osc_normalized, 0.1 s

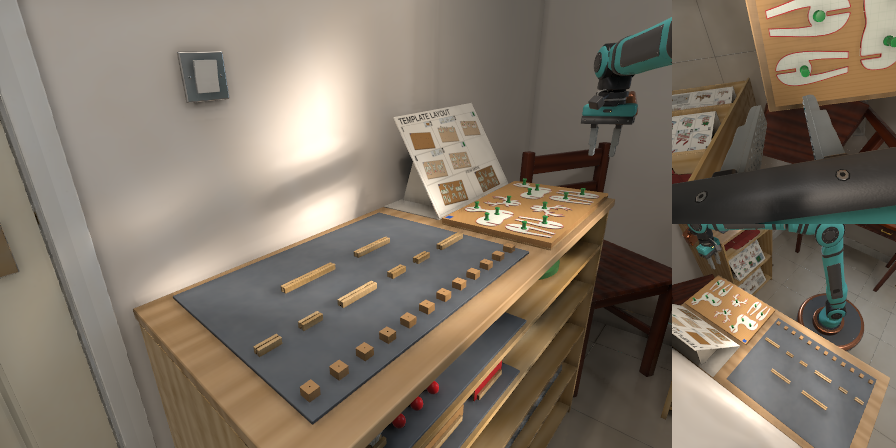R 628 -535 145, 0 0 -100, 94 35 0, 35. Base. Camera 47 574 377, 83 -43 -35, -48 -88 -6

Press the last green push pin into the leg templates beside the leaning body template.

done
